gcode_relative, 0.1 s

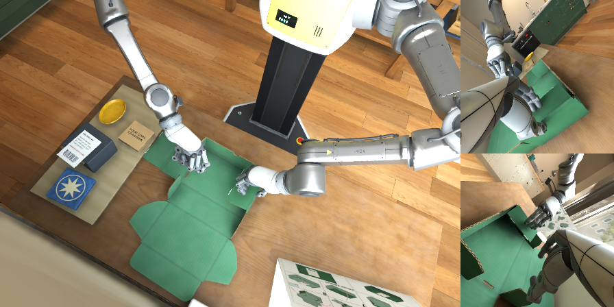R 619 -112 123, 39 13 -91, 8 98 18, 26, tips 15 22 122, 17 80 124, 7 47 80, -11 43 72. L 576 87 90, 14 -8 -99, 6 100 -7, 31, tips 14 -26 134, 24 -72 135, 6 -73 135, -11 -69 131. Base. Camera 952 109 989, -45 -14 -88, -44 89 9

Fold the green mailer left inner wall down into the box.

T1 G91 G1 X-5.3 Y4.6 Z1.3 A-0.7 B1.2 C-0.1 S29.9
T1 M100 (thumb) -1.1 -2.5 2.0
T1 M100 (index) -0.1 3.7 2.0
T2 G91 G1 X0.0 Y0.0 Z0.0 A0.0 B0.0 C0.0 S15.2
